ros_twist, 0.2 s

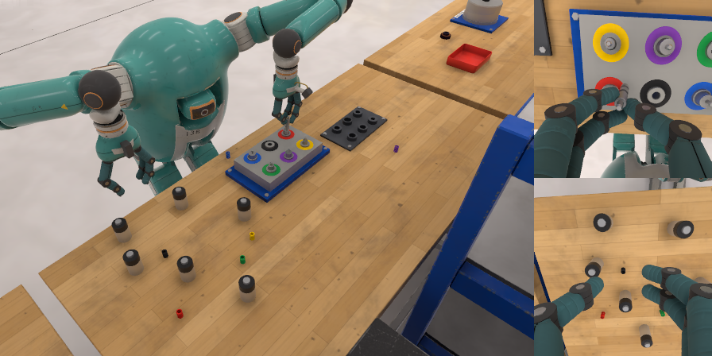R 379 -367 1070, -1 0 -100, -3 100 0, 40, tips 0 -29 146, 12 28 146, -12 28 146. L 388 126 989, 0 1 -100, 3 -100 -1, 0, tips 0 9 145, 12 -12 148, -12 -2 144. Base. Camera 1052 -603 1700, -52 50 -70, 71 71 -2

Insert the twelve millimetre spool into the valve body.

right_twist: {linear: {x: 0.000, y: 0.000, z: 0.000}, angular: {x: 0.00, y: 0.00, z: 0.00}}
right_gripper: {position: 0.040}
right_thumb: {thumb_x: 0.000, thumb_y: 0.000, thumb_z: 0.000}
right_index: {index_x: 0.000, index_y: 0.000, index_z: 0.000}
right_middle: {middle_x: 0.000, middle_y: 0.000, middle_z: 0.000}
left_twist: {linear: {x: -0.058, y: -0.176, z: -0.001}, angular: {x: 0.00, y: 0.00, z: 0.00}}
left_gripper: {position: 0.000}
left_thumb: {thumb_x: 0.000, thumb_y: 0.000, thumb_z: 0.000}
left_index: {index_x: 0.000, index_y: 0.000, index_z: 0.000}
left_middle: {middle_x: 0.000, middle_y: 0.000, middle_z: 0.000}
cmd_vel: {linear: {x: 0.000, y: 0.000}, angular: {z: 0.00}}
